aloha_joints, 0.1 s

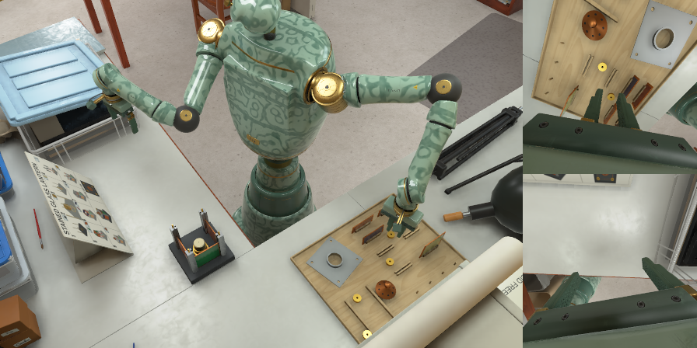R joints 64 -22 59 110 47 155 39, 408 -398 1041, 0 0 -100, 0 -100 0, 110. L joints 59 122 -99 115 -103 55 -24, 135 581 950, 0 -1 -100, 0 -100 1, 26. Torso joints 395. Base. Camera 958 755 2142, -48 -42 -77, -64 77 -2
[1.031, 2.133, -1.722, 2.015, -1.789, 0.957, -0.417, 0.24, 1.115, -0.382, 1.027, 1.919, 0.816, 2.700, 0.682, 1.00, 0.395, 0.000, 0.000, 0.000]

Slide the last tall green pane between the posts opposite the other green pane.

[1.067, 2.177, -1.822, 1.847, -1.635, 0.917, -0.822, 0.24, 1.113, -0.382, 1.026, 1.919, 0.817, 2.701, 0.683, 1.00, 0.396, 0.000, 0.000, 0.000]
